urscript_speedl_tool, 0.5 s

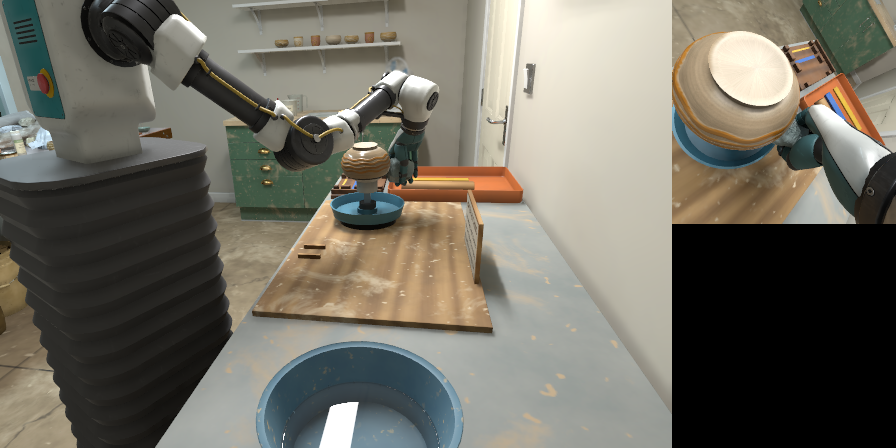R 156 297 1056, 5 98 -21, -25 22 94, 0, tips 15 47 121, 23 58 125, 4 57 125, -12 53 121, -27 55 109. Base. Camera 412, -2 36 93, 100 5 0

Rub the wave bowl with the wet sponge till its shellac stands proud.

speedl(in_tool([0.009, 0.111, -0.029, 0.00, -0.12, -0.51]), a=5)
rq_move(255)
set_thumb([0.000, 0.000, 0.000])
set_index([0.000, 0.000, 0.000])
set_middle([0.000, 0.000, 0.000])
set_ring([0.000, 0.000, 0.000])
set_little([0.000, 0.000, 0.000])
set_base([0.000, -0.001, 0.001])
